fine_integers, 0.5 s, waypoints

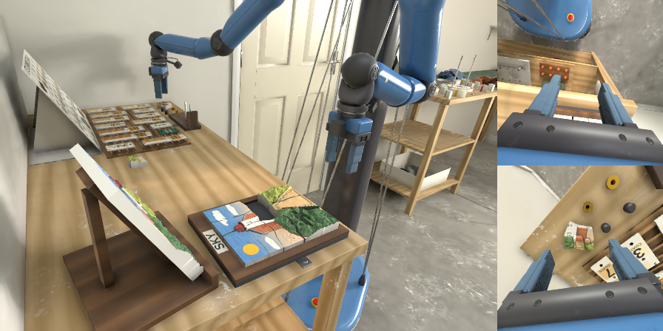R 390 -698 69, 0 0 -100, 53 85 0, 86. L 219 236 91, 0 0 -100, 1 100 0, 60. Base. Camera 793 708 416, -48 -76 -44, -86 51 5
38991,-69752,6867,8741,30166,49,8564,21881,23554,9127,-79,-31409,33,5975,0,0,0

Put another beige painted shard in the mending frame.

38946,-69950,5927,12295,28915,58,6400,21890,23557,9124,-78,-31409,34,5975,0,2,-2
